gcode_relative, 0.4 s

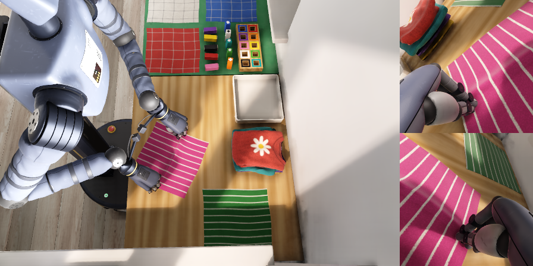R 244 -243 775, 3 -2 -100, 90 -44 4, 0, tips 13 52 123, 22 51 126, 2 47 125, -12 47 121, -27 49 109. L 336 -57 775, 2 -1 -100, -90 43 -3, 0, tips 15 -47 124, 23 -51 126, 6 -46 125, -12 -47 121, -28 -49 109. Base. Camera 403 -534 1985, 2 37 -93, 100 -3 1

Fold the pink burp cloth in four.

T1 G91 G1 X0.1 Y0.1 Z1.9
T1 M100 (thumb) -0.5 -3.2 1.8
T1 M100 (index) 0.3 2.5 0.6
T1 M100 (middle) -0.2 1.4 -0.1
T1 M100 (ring) 0.0 1.0 0.5
T1 M100 (little) -0.5 1.0 0.0
T2 G91 G1 X0.2 Y-0.2 Z1.7
T2 M100 (thumb) -0.6 2.3 1.5
T2 M100 (index) 0.5 -1.7 0.6
T2 M100 (middle) 0.0 -1.0 0.4
